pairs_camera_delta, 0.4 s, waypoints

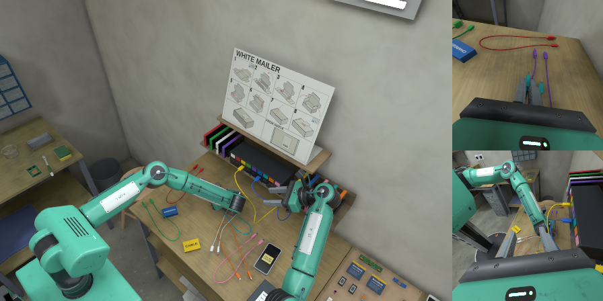R 159 167 1134, -81 10 58, 40 -64 66, 50. L -69 228 1527, -54 -1 84, 75 -47 47, 8. Base. Camera 1256, -1 -72 -69

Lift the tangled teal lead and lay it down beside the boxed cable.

R: position x=+0 y=+0 z=+0 rotation rx=-0.1 ry=-0.1 rz=+0.0 | L: position x=+1 y=-15 z=-18 rotation rx=-1.5 ry=+0.6 rz=-0.5 grip=-8 | base forward=+0 left=+0 turn_left=+0.0
